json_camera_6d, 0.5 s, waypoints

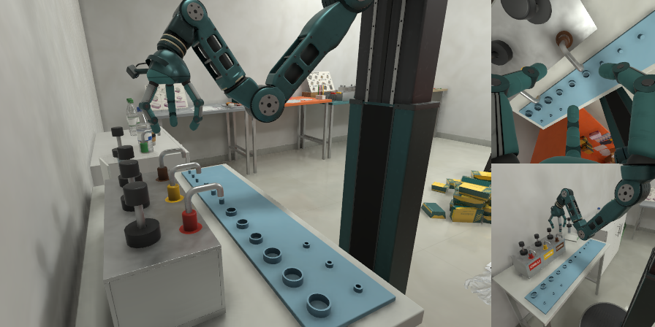R -167 -93 663, 3 95 31, 69 -25 68, 76, tips 0 -46 152, 40 23 152, -40 23 152. Base. Camera 376, -4 -95 -31
{"arm": {"position": [-0.167, -0.093, 0.663], "rotation": [-0.720, -0.194, 0.666, 0.693, -0.248, 0.677], "gripper": 0.076, "thumb": [0.000, -0.046, 0.152], "index": [0.040, 0.023, 0.152], "middle": [-0.040, 0.023, 0.152]}, "base": [0.000, 0.000, 0.000]}

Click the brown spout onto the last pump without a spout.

{"done": true}
